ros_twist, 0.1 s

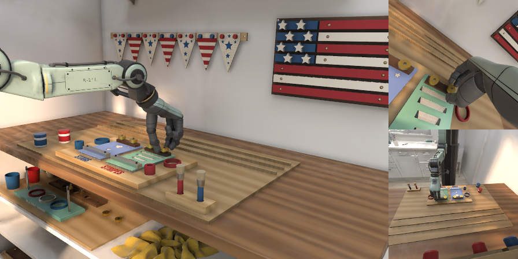R 585 138 66, 3 1 -100, 95 30 3, 29, tips 19 32 149, 31 80 150, 9 80 150, -13 49 79. Base. Camera 192 -825 380, 45 86 -24, 89 -45 2

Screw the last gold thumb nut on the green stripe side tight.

twist: {linear: {x: 0.004, y: 0.001, z: -0.006}, angular: {x: 0.00, y: -0.07, z: 0.95}}
gripper: {position: 0.029}
thumb: {thumb_x: 0.000, thumb_y: 0.000, thumb_z: 0.000}
index: {index_x: 0.000, index_y: 0.000, index_z: 0.000}
middle: {middle_x: 0.000, middle_y: 0.000, middle_z: 0.000}
ring: {ring_x: 0.000, ring_y: 0.000, ring_z: 0.000}
cmd_vel: {linear: {x: 0.000, y: 0.000}, angular: {z: 0.00}}
